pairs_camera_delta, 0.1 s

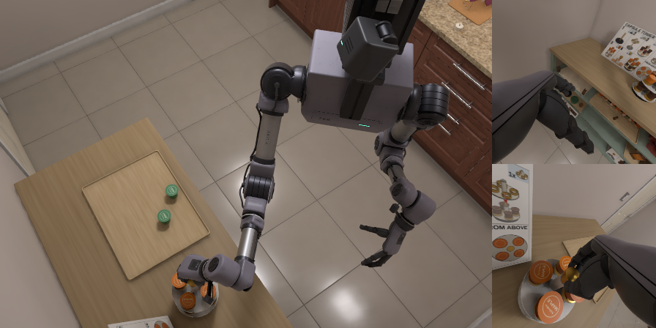R -170 370 1423, -2 51 86, -93 -33 18, 24, tips 15 26 124, 22 65 126, 5 65 125, -12 42 56, -28 40 51. L 390 267 1478, -72 21 66, -2 -96 28, 96, tips 15 12 123, 26 -105 124, 5 -106 125, -16 -106 122, -40 -102 103. Base. Camera 1614, 2 -50 -87

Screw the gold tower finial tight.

R: position x=+1 y=+0 z=+0 rotation rx=+0.6 ry=+9.7 rz=+16.9 grip=-15 thumb thumb_x=+3 thumb_y=+20 thumb_z=-6 index index_x=-1 index_y=-15 index_z=-4 middle middle_x=+0 middle_y=-9 middle_z=-4 ring ring_x=+0 ring_y=+1 ring_z=-1 little little_x=+0 little_y=+0 little_z=+0 | L: position x=+0 y=+0 z=+0 rotation rx=+0.0 ry=+0.0 rz=+0.1 | base forward=+0 left=+0 turn_left=+0.0
